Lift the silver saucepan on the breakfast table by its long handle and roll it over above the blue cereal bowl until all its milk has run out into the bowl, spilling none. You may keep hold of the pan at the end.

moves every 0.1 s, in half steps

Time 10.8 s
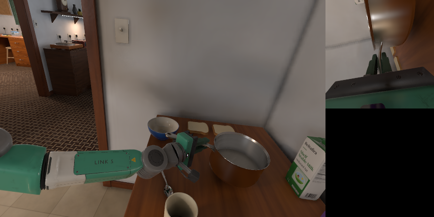C526 R547590367581510558494599492013e420564307

R490486505
R475478513496500494500
R463474520494500494500
R448466527492500494500
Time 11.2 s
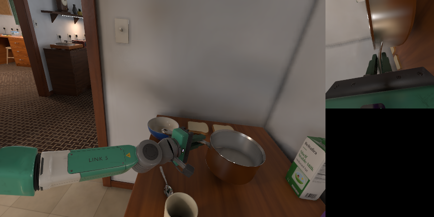C526 R544588369581511557493599490013e417564302

R436462532492500494500
R426458540490498495500
R417458543486498495500
R415458543484498495500
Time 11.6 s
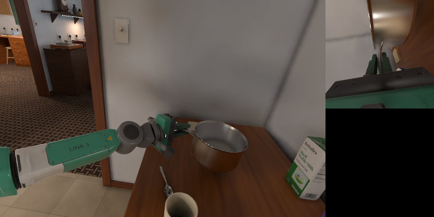C526 R528581376582517555492598482014e410563294

R415460543482498495500
R415462543480498497500
R415464545478500497500
R413472545478500497500
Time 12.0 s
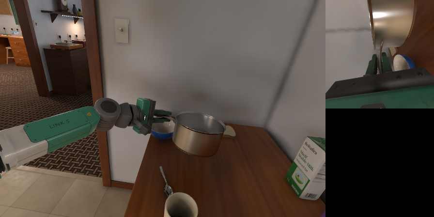C526 R513575383582524551490595471014e407556289

R415476543476498497500
R416484541474498499500
R416490541472498498500
R420498542472498498500
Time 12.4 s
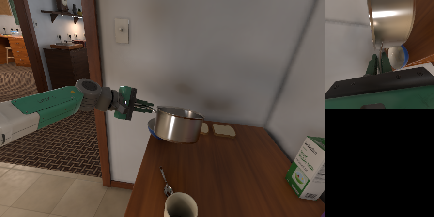C526 R496571391582534545488589456014e407545288

R428500536474498499500
R442500531476500497500e521448525
R455500523480500497500e519454525
R471498516486498495500e511470515
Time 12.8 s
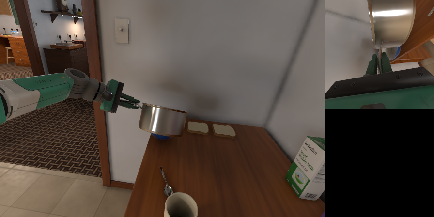C526 R481572398582544537485579440014e411535293

R481496511492498496500e506488506
R492496506e504498504
Re504500506
hold
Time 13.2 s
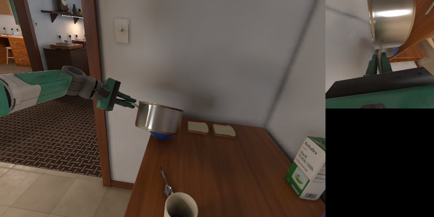C526 R478572399581546537485577438014e412533294

R502496500496500494500
hold
hold
R502498500490498495500
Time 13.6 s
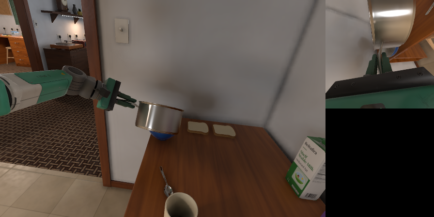C526 R478573399581546536485576437014e412533294

R504500502482498495500
R504502506470498494500
R503506510462496496500
R503510512458496498500
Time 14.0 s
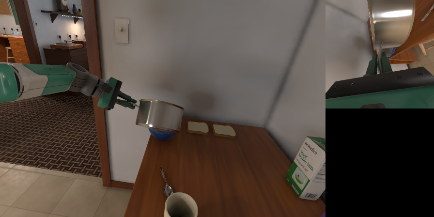C526 R479574400580552529485565425014e415525300

R503510512460496498500
R503506512464500496500
R503504512468500498500e523482549
R503502512470500498500e524500539
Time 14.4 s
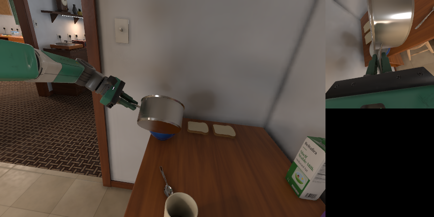C526 R479577403578559518485547413013e420517311

R501504512472500498500e522500539
R503502512474500497500e520494541
R503502514476500497500e520502539
R503500512478500497500e518508533
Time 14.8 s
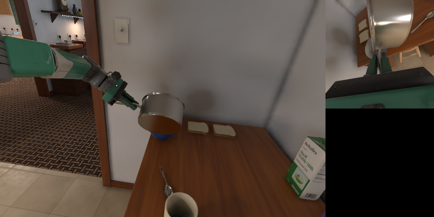C526 R480578405577564507484529406013e424518318

R501502512478500499500e516506531
R503498512478500499500
R503498512478500497500
R503496512478500495500
